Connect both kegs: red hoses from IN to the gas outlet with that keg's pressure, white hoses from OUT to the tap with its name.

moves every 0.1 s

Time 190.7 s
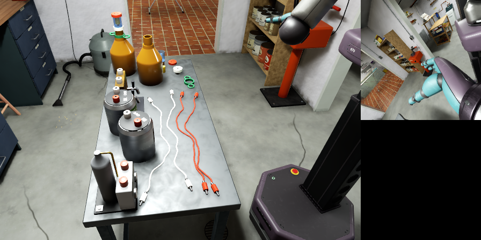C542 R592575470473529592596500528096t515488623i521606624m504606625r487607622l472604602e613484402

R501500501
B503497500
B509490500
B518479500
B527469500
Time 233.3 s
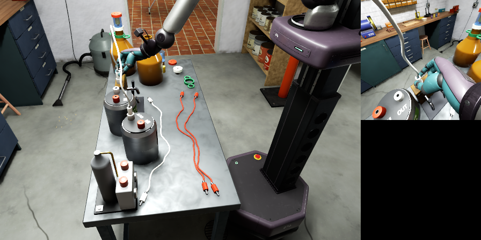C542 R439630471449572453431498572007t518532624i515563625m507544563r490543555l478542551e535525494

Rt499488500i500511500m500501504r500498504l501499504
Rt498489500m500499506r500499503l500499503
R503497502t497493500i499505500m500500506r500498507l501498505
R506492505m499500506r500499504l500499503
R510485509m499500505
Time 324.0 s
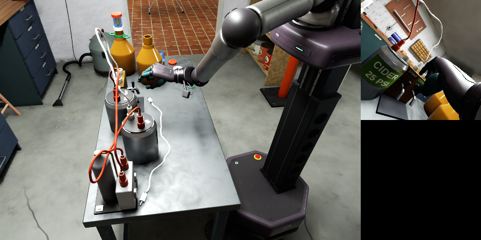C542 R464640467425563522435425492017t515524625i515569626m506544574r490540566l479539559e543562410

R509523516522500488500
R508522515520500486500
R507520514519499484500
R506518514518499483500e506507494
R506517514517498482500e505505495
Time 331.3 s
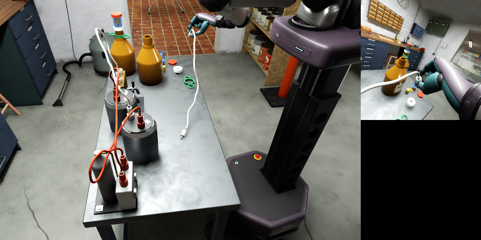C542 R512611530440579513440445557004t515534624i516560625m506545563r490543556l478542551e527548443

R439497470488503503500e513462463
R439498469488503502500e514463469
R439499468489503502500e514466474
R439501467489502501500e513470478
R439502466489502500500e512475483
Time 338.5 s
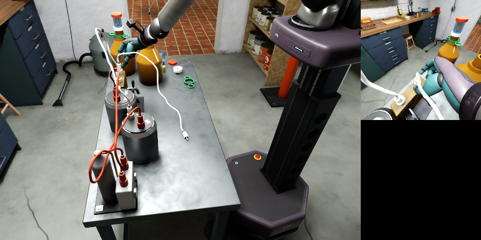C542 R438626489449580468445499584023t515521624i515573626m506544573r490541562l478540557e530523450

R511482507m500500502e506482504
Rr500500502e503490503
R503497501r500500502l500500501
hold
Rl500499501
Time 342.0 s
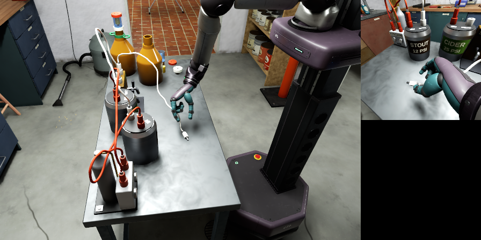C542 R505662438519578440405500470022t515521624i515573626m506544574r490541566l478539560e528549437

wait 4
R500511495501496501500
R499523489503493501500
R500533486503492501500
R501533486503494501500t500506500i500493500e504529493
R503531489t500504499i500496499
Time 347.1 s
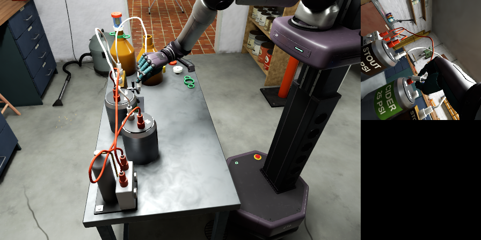C542 R462625449428562470479439424005t515533624i517560625m507546563r490544555l478542550e529544435

R468488508518496515500
R469491507519495513500
R471493506520494511500
R474496505521493509500e502512493
R477498504522492507500e502512493
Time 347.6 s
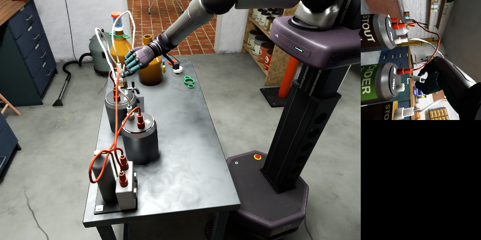C542 R448621452419555480495460409005t515533624i517560625m507546563r490544555l478542550e530547433

R480499503522490504500
R484500503522489501500
R488502503520488498500
R491503502519489497500
R494503501516490496500
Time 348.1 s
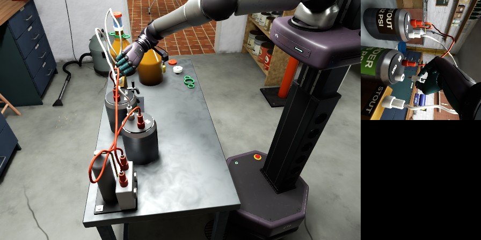C542 R441622453420558485511489401005t515533624i517560625m507546563r490544555l478542550e530551432

R497502501513491496500
R499501501
hold
hold
hold
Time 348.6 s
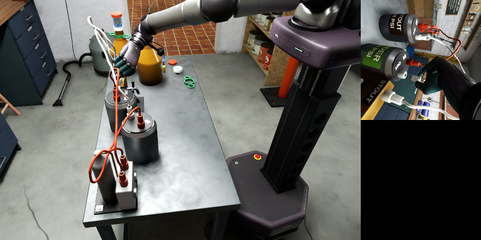C542 R440623453424563485519500402005t515533624i517560625m507546563r490544555l478542550e530552432

R501499500500500500500
hold
hold
hold
hold
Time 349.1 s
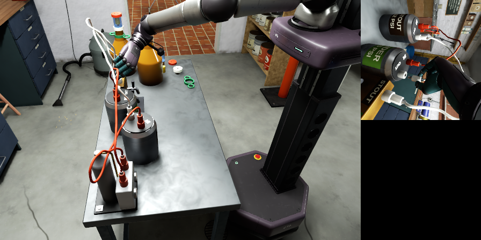C542 R440623453424563485519500402005t515533624i517560625m507546563r490544555l478542550e530552432

R501499501499500500500
R501501500496500500500
R501503500493500500500
R501506500493500500500
R501508500
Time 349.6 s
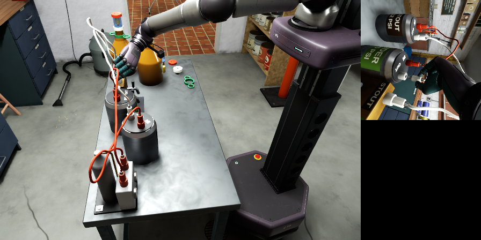C542 R440624453424562481519494402005t515533624i517560625m507546563r490544555l478542550e529553435

R501510500
R501511500
R501508501
Rt502516495i502482493l500500501
Rt504520493i503479491
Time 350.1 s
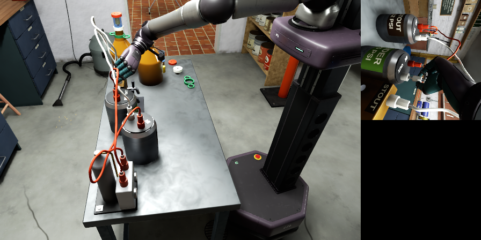C542 R440626453423561481519492402005t513533623i516560625m507546563r490544555l478542551e529555436

Rt504523492i504476490
Rt505526490i505473488
Rt506529488i506470486
Rt507532485i507467483
hold
hold
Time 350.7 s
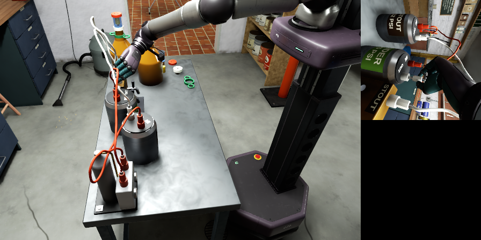C542 R440626453423561480519492402004t512535623i516560625m507546563r490544556l478542551e529555436

R501501501
R501498500
R501495500
R501493500
R501493500t505530487i506469485
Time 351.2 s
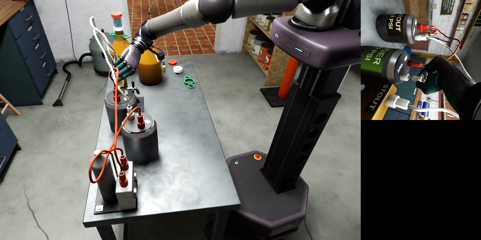C542 R440626453424562481519493402004t514534623i516560625m507546563r490544556l478542551e529554436

Rt504522492i505476490m500500499l500500499
Rt503515495i503483494
hold
Rt503516495l501500500
Rm500500501
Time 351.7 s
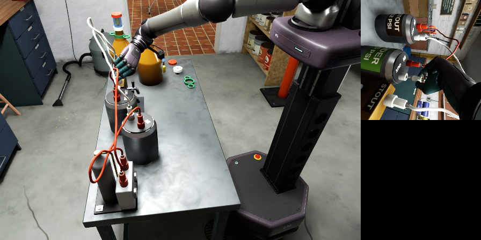C542 R440625453424562481519493402005t514533624i516560625m507546562r490544555l478542550e529553435

hold
hold
R502500501
R502500502
R502502502
R501504501
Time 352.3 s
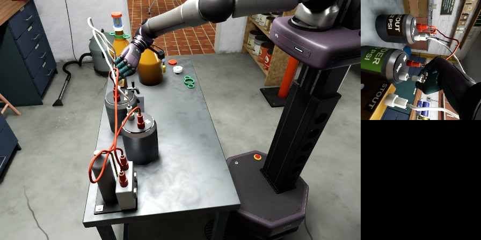C542 R441625453424562481519493402005t514533624i516560625m507546563r490544555l478542550e529553435

R501507500
R501510500
hold
hold
R501503501501500500500t503520493i503480492l500500501
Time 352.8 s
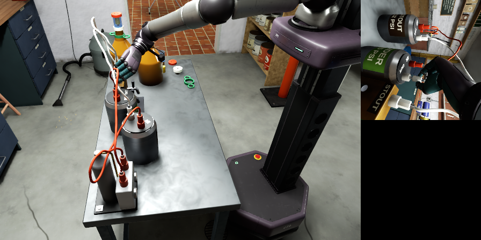C542 R441627453424562481519493402005t513533624i516560625m507546563r490544555l478542550e529555436

Rt504523492i504476491
Rt505526490i505473488
R501502501500500500500t506529488i506470486
Rt507532486i507467483
Rt507533485i507466482
Rt507533484
Ri507465482
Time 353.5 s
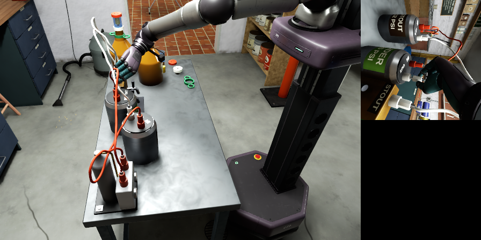C542 R441627453423561481519493402004t512534624i515560626m507546563r490544556l478542551e529555436

hold
hold
hold
R502502502500500501500
R502505503499500501500
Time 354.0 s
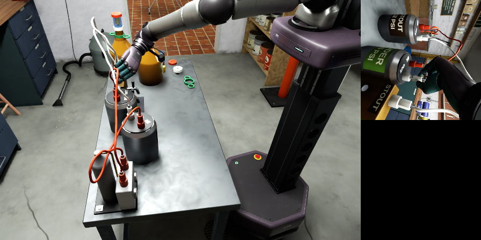C542 R441627453423561481519493402003t512535623i516561626m507546563r490544556l478542551e529555436

R501507503498500500500
R501510504496500499500
R500511505495500499500
R501512506494500499500
R500513506494500498500
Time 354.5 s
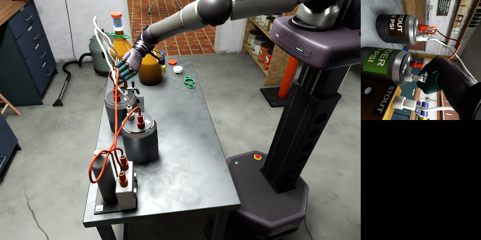C542 R441629454423559476520486403003t511536623i515561626m507546563r490544556l478542551e528557440

R500514507495501498500
R499514507497501498500
R500514507498501498500
R500512508
hold
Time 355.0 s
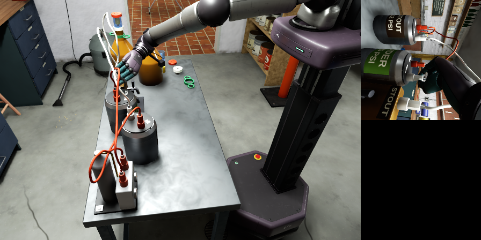C542 R441631454424559472520481404001t510539622i515564626m507546563r490544556l478542551e527559444

R499511508
R500508504504501499500
R501503501507501500500
R502500498510501500500
R501497498511501501500
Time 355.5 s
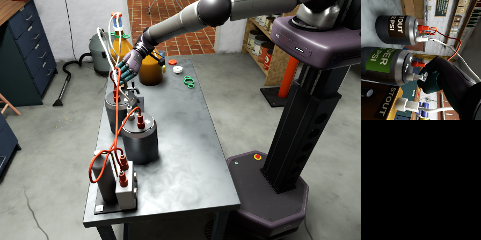C542 R441630453424560476520487403001t512539622i515565627m507546563r490544556l478542551e528558441

R500496500509501501500
R500496502t506528487i507462482
Rt503518493i505470488m500499502r500498502l501499502e502502494
R501499505t501498500i502491496m499499503r500499504l500499503
R502500505501501500500t499484502i499506499m499498510r500498508l501497507
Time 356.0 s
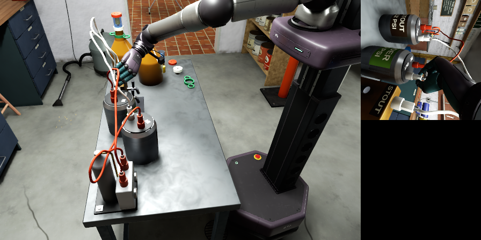C542 R441630452423561480520493402004t516537623i516566626m506545565r490542559l478541553e529557436

R502501504t499482502i499508499m500499506r500499505l500499504
Rt499484501i499507499m500500503
Rt500494500m500500502r500500502l500500502
R504497502t500499500i500500499m500500504
R508493503i500499499r500500502l501500502
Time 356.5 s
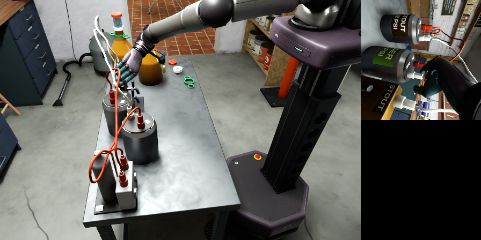C542 R441630454423561481519493402024t515520624i515575625m506543573r490541564l478540559e529557436

R514487504i500498500l501499502
R519483505i500498500r500499501
R516485503r500499501
R510491502
Rl500500499
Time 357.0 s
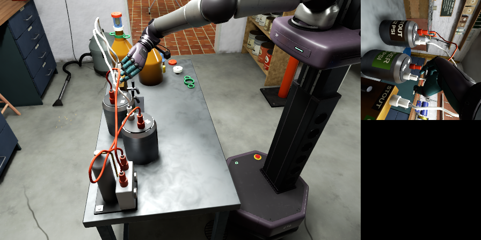C542 R447625455423561481519493402023t515521625i515573625m506544574r490540566l479539560e530553433

hold
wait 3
R512491503
R524484505t500493500i500506501
R539477508t500489500i500511501
R550476508
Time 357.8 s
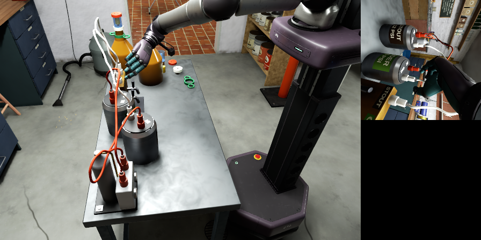C542 R453621456423561481519493402032t515515625i515579626m506544574r490540566l479539559e531549430

R557477508
R559479508
R553482508e506475491
R543485506e504471498
R527491504e501478504
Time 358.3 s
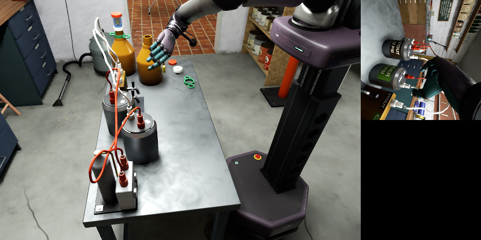C542 R475612459423560481519493402039t515510625i515584626m506544574r490540566l479539559e534539424

R514496502
hold
hold
hold
hold
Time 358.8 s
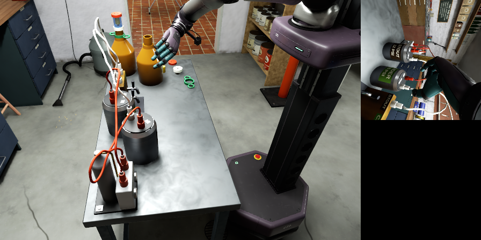C542 R478612460423561481519493402039t515510625i515584626m506544574r490540566l479539559e534536424

hold
hold
hold
hold
hold
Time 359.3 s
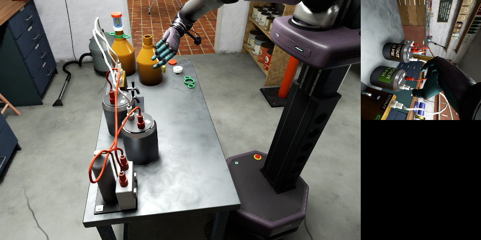C542 R478611460423561481519493402039t515510625i515584626m506544574r490540566l479539559e534536424

done
